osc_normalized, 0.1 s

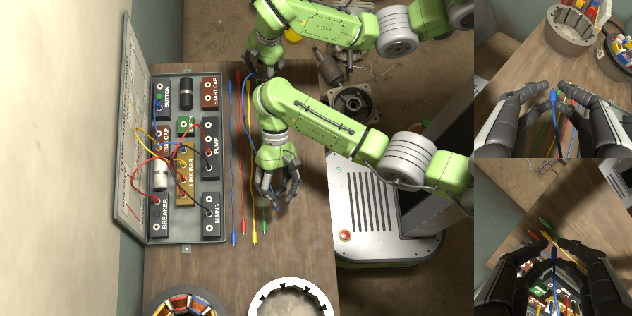R 460 -188 122, 10 -1 -99, -72 69 -8, 13, tips 18 -14 147, 18 14 147, -18 10 147, -18 -7 146. L 430 152 100, -4 70 -72, 89 34 29, 12, tips 18 14 147, 18 -14 147, -18 -8 146, -18 9 146. Base. Camera 513 462 1274, 1 -33 -94, -100 2 -2

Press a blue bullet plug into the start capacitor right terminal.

[0.037, -0.019, 0.014, 0.026, -0.030, -0.164, 0.80, 0.000, 0.000, 0.000, 0.000, 0.000, 0.000, 0.000, 0.000, 0.000, 0.000, 0.000, 0.000, 0.033, -0.096, 0.023, -0.114, -0.061, 0.094, 0.80, 0.000, 0.000, 0.000, 0.000, 0.000, 0.000, 0.000, 0.000, 0.000, 0.000, 0.000, 0.000, 0.000, 0.000, 0.000]
